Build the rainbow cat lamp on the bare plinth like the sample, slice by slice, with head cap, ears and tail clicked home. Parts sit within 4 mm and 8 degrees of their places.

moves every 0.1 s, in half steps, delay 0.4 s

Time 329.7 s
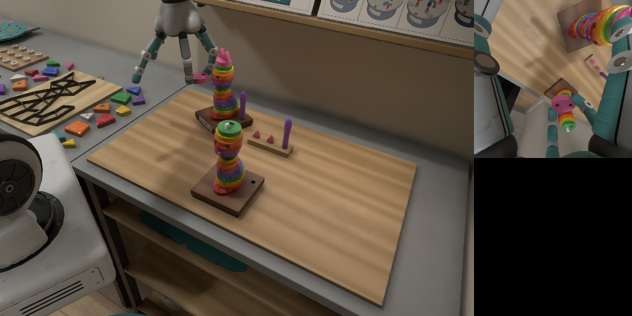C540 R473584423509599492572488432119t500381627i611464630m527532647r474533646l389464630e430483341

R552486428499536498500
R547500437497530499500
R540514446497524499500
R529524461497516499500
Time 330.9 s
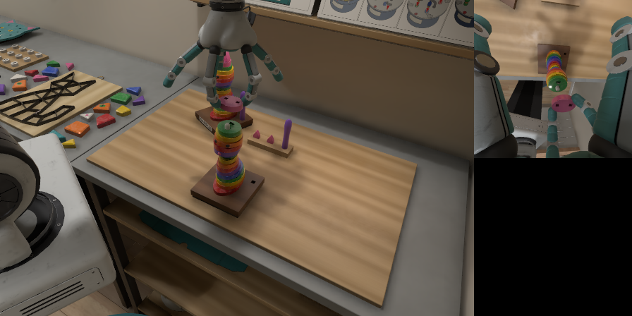C540 R496579391502599486518486403119t500381627i611464630m527532647r474533646l389464630e430481330

R496528502498504494500
R498532501
R499528498
R499524498
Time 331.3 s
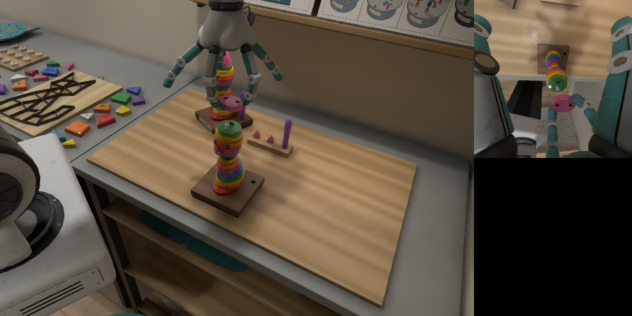C540 R496579391502599486517486403119t500381627i611464630m527532647r474533646l389464630e430481330

R499518498
R498514496
R500512496
R501510497
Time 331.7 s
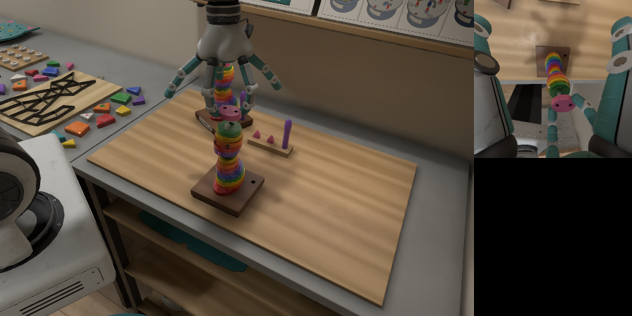C540 R496585392504599485515484402119t500381627i611464630m527532647r474533646l389464630e432481332

R499508498
hold
hold
hold
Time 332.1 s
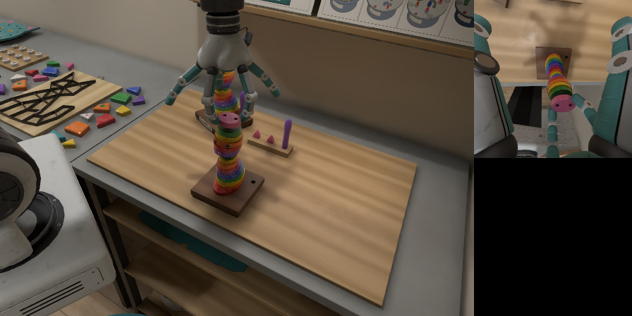C540 R496589392505599485515484402119t500381627i611464630m527532647r474533646l389464630e433482333

Rt500506505m506508501r494508501
R500498496t500515512m507509501r493509501
Rt500515512m507509501r493509501
Rt500516511m505508500r494508500
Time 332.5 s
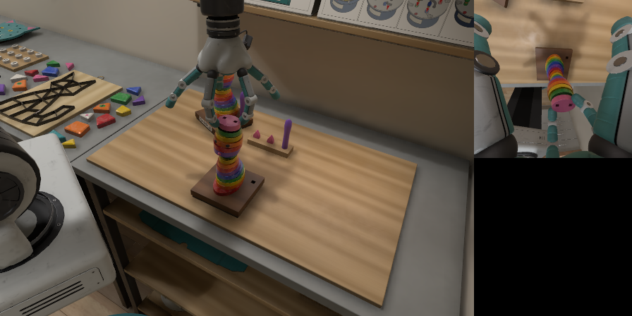C540 R496591392505599485515484402119t500381627i611464630m527532647r474534646l389464630e433482334

Rt500517509m503508499r496507499
Rt500517508m502507499
Rt500515506m500504499
Rt500512504r500501500
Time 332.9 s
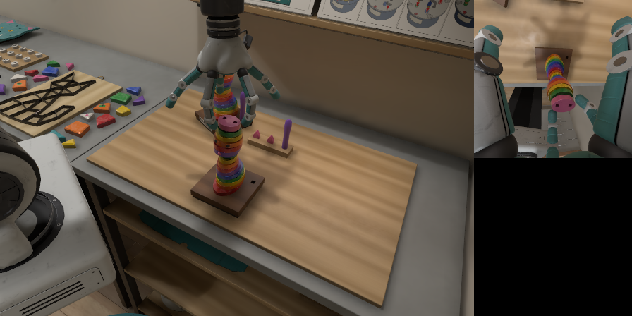C540 R496590392505599485515484402124t500393637i611464630m533539648r469541647l389464630e433482334

Rt500509502
Rt500507501
Rt500506500
Rt500506500m500501500
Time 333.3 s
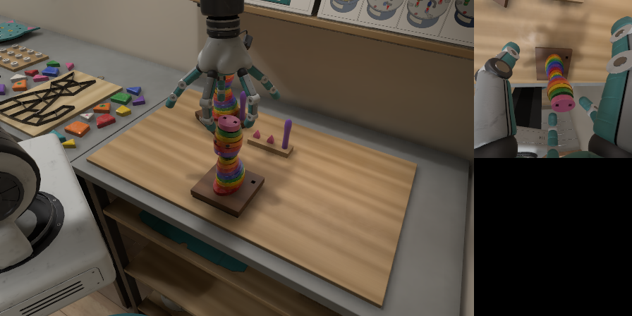C540 R496590392505599485515484402121t500412647i611464630m535547647r465547647l389464630e433482334

R501498497500502500500t500504498i501500500m499499500r501499500l498499499
R501498493503512501500t500505498m497496500r503496500
R501498487507524501500t500507498i501500500m495493500r505493500
R502496480509536501500t500510499m493491500r507491500
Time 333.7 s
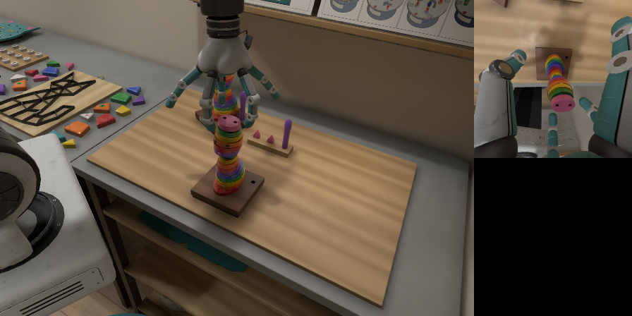C540 R496590392505599485515484402114t500423649i611464630m535547647r465548647l389464630e433482334

R505494476511544500500t500511500m493490500r507491500
R504496474511548500500t500511500m493490500r507490500
R504496474511550500500t500511500m493490500r507490500
R503496477511544500500t500511500m493490500r507490500
